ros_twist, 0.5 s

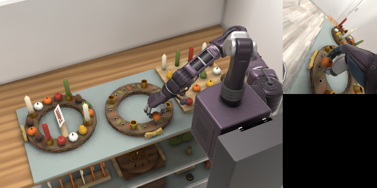R 344 95 963, 0 0 -100, 26 97 0, 29, tips 13 18 104, 20 60 105, 6 60 105, -8 36 47, -18 35 43. Base. Camera -514 516 2074, 64 -27 -72, -40 -92 -1

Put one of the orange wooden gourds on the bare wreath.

twist: {linear: {x: -0.001, y: 0.000, z: -0.012}, angular: {x: 0.00, y: 0.00, z: 0.00}}
gripper: {position: 0.014}
thumb: {thumb_x: 0.000, thumb_y: 0.000, thumb_z: 0.000}
index: {index_x: 0.000, index_y: 0.000, index_z: 0.000}
middle: {middle_x: 0.000, middle_y: 0.000, middle_z: 0.000}
ring: {ring_x: 0.000, ring_y: 0.000, ring_z: 0.000}
little: {little_x: 0.000, little_y: 0.000, little_z: 0.000}
cmd_vel: {linear: {x: 0.000, y: 0.000}, angular: {z: 0.000}}
